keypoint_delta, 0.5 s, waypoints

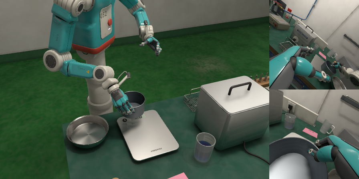R -12 531 616, 51 86 -5, 22 -19 -96, 0, tips 12 28 81, 14 35 83, 3 33 81, -8 28 80, -18 30 72. L 59 421 888, -45 4 -89, -89 -14 44, 63, tips 10 8 81, 14 -69 82, 3 -70 83, -8 -70 80, -19 -69 68. Camera 641, 0 58 81, 100 0 0

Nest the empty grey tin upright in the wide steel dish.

R385500478496500464484500464t501530478i497476484m501490493r501497498l500500500 L500500500
